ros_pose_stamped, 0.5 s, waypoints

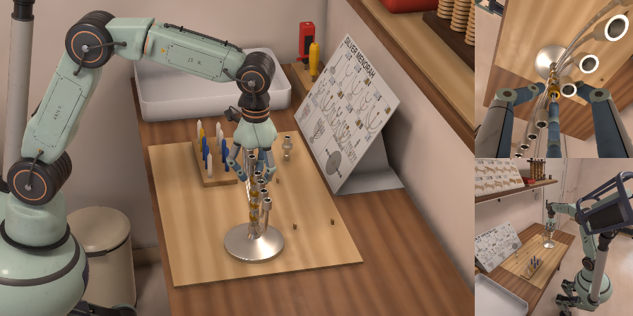R 430 -192 209, 0 0 -100, 100 -9 0, 34, tips 0 -25 146, 22 13 146, -22 13 146. Base. Camera 27 -1601 1201, 21 81 -54, 97 -25 0
pose: {position: {x: 0.4301, y: -0.1916, z: 0.2087}, orientation: {x: 0.738, y: 0.675, z: -0.002, w: 0.001}}
gripper: {position: 0.0339}
thumb: {thumb_x: 0.0000, thumb_y: -0.0246, thumb_z: 0.1463}
index: {index_x: 0.0219, index_y: 0.0126, index_z: 0.1462}
middle: {middle_x: -0.0216, middle_y: 0.0127, middle_z: 0.1464}
base: {forward: 0.0000, left: 0.0000, turn_left: 0.000}

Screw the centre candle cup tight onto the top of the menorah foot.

pose: {position: {x: 0.4555, y: -0.1472, z: 0.2736}, orientation: {x: 0.736, y: 0.677, z: -0.002, w: 0.000}}
gripper: {position: 0.0444}
thumb: {thumb_x: 0.0000, thumb_y: -0.0306, thumb_z: 0.1463}
index: {index_x: 0.0259, index_y: 0.0146, index_z: 0.1462}
middle: {middle_x: -0.0266, middle_y: 0.0147, middle_z: 0.1464}
